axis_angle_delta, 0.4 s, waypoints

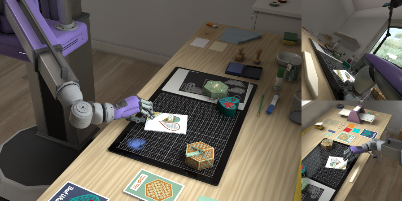R 165 630 37, -51 48 -72, -52 49 70, 23, tips 15 28 122, 21 67 123, 4 66 123, -13 64 119, -28 64 108. Camera 1092 1069 777, -76 -34 -55, -43 90 2

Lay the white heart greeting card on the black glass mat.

position: 2.2 0.2 5.8; rotation: 0.56 0.69 0.46 1.9; gripper: 3.1; thumb: 0.0 -0.5 0.0; index: 0.0 0.4 0.0; middle: 0.0 0.5 0.0; ring: 0.0 0.9 0.0; little: 0.1 1.0 0.0
